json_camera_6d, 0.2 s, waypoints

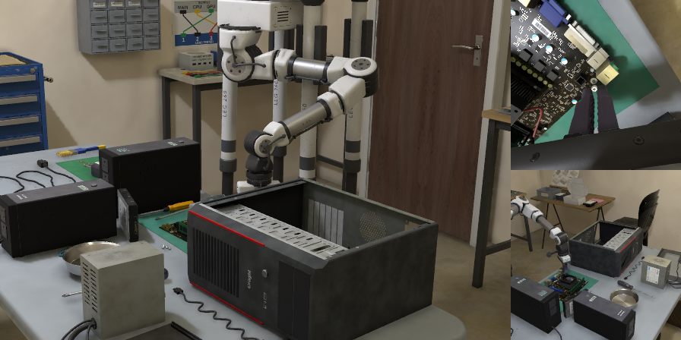R 9 150 1981, -1 97 24, 99 -2 12, 6. Base. Camera 731, 1 -96 -28
{"arm": {"position": [0.009, 0.150, 1.981], "rotation": [-0.119, -0.237, 0.964, 0.993, -0.019, 0.117], "gripper": 0.006}, "base": [0.000, 0.000, 0.000]}

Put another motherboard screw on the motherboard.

{"arm": {"position": [0.008, 0.159, 1.982], "rotation": [-0.120, -0.227, 0.966, 0.993, -0.021, 0.118], "gripper": 0.005}, "base": [-0.001, 0.000, 0.000]}
